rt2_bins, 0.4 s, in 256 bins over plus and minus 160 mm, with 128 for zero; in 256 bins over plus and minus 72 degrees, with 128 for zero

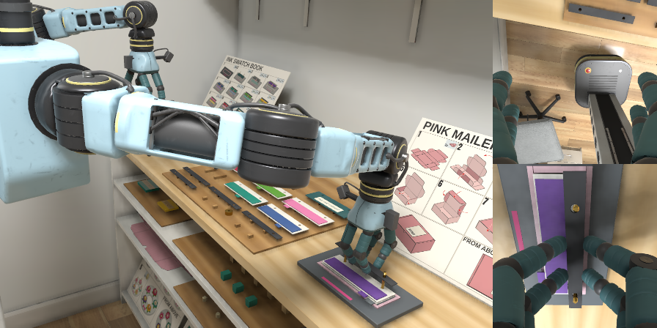R 498 -449 53, -1 0 -100, 99 -15 -1, 12, tips 19 -14 131, 19 15 130, -19 15 131, -19 -14 131. L 416 222 237, 0 0 -100, 0 -100 0, 112, tips 19 66 131, 19 -66 131, -19 -66 131, -19 66 131. Base. Camera -190 -854 538, 63 69 -36, 75 -66 4

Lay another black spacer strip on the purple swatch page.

0 128 128 122 128 128 128 255 128 128 128 128 128 128 128 128 128 128 128 128 128 128 128 128 128 128 0 128 128 128 128 128 128 128 128 128 128 128 128 128 128 128
